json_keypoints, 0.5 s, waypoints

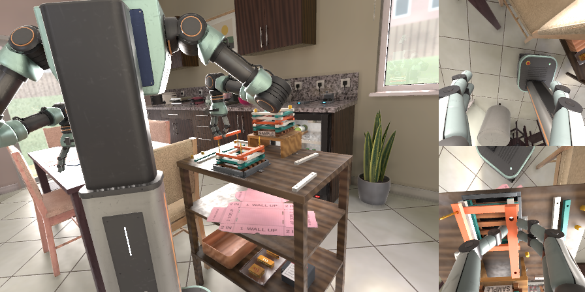R 303 -320 159, 1 -1 -100, 77 63 0, 13, tips 0 -15 145, 12 15 146, -12 15 146. L 259 299 101, 0 0 -100, 0 -100 0, 126, tips 0 75 145, 12 -74 147, -12 -74 147. Base. Camera -749 -230 385, 96 -7 -26, -10 -99 -9
{"right": {"points": [301.7, -319.0, 279.3, 289.9, -330.4, 159.3, 315.4, -309.6, 159.3], "thumb": [0.0, -14.8, 145.3], "index": [11.5, 15.0, 146.5], "middle": [-11.5, 15.5, 146.5]}, "left": {"points": [259.0, 299.2, 221.4, 258.8, 226.2, 101.4, 258.6, 372.3, 101.5], "thumb": [0.0, 75.1, 145.4], "index": [11.5, -74.1, 146.5], "middle": [-11.5, -74.1, 146.5]}, "base": [0.0, 0.0, 0.000]}

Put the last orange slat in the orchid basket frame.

{"right": {"points": [300.5, -319.2, 269.1, 293.9, -326.9, 149.1, 309.6, -314.1, 149.1], "thumb": [0.0, -3.3, 140.2], "index": [11.5, 5.9, 143.2], "middle": [-11.5, 7.0, 143.0]}, "left": {"points": [258.9, 299.1, 221.5, 258.7, 226.2, 101.4, 258.4, 372.3, 101.5]}, "base": [-0.2, -0.1, 0.000]}
